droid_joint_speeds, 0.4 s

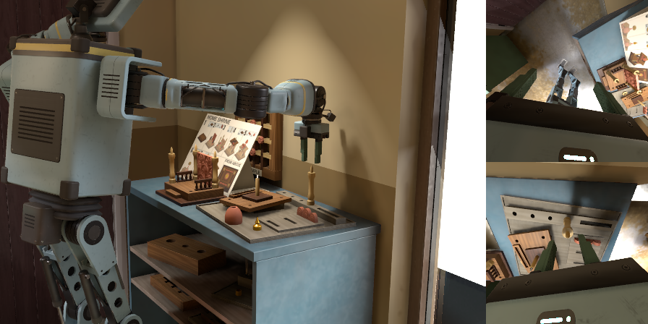R joints 89 61 -80 63 84 -89 7, 504 -550 187, 0 -1 -100, -10 -100 1, 43. L joints 126 62 -85 118 116 -108 88, 334 293 421, 0 0 -100, 46 -89 0, 110. Torso joints 512. Base. Camera -1262 -1600 610, 78 59 -21, 60 -80 0

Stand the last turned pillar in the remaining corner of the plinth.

[-0.08, -0.04, 0.00, -0.08, -0.01, 0.09, -0.04, 0.61, 0.00, 0.00, 0.00, 0.00, 0.00, 0.00, 0.00, 0.00, 0.000, 0.000, 0.000, 0.000]
